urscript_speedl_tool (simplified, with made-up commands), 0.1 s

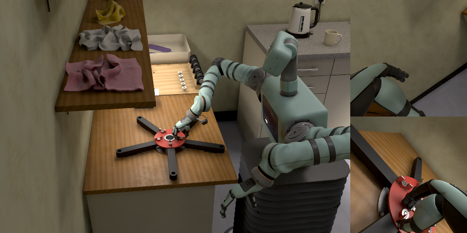R 30 1062 1484, 0 100 0, -99 0 -12, 25, tips 5 19 104, 20 56 106, 6 58 106. L 184 811 780, 0 100 0, 96 0 28, 81, tips 13 10 103, 18 -89 104, 3 -90 105. Base. Camera 1123, 0 54 84, 100 0 0

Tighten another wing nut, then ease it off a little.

right: speedl(in_tool([-0.003, -0.001, 0.000, 0.00, 0.00, 0.00]), a=5)
right: rq_move(223)
right: set_thumb([0.007, 0.010, 0.000])
right: set_index([0.000, 0.000, 0.000])
right: set_middle([0.000, 0.000, 0.000])
left: speedl(in_tool([0.000, 0.000, 0.000, 0.00, 0.00, 0.00]), a=5)
left: rq_move(0)
left: set_thumb([0.000, 0.000, 0.000])
left: set_index([0.000, 0.000, 0.000])
left: set_middle([0.000, 0.000, 0.000])
set_base([0.000, 0.000, 0.00])
